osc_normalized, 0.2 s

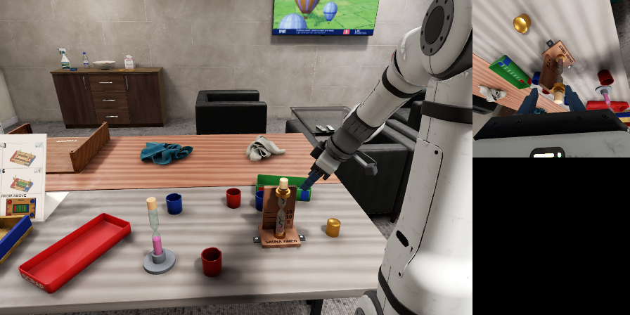R 476 -140 230, 49 18 -86, -56 81 -15, 54. Camera -94 324 620, 83 -36 -42, -39 -92 1

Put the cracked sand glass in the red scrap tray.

[0.006, 0.081, 0.073, 0.145, -0.098, -0.145, 0.03]
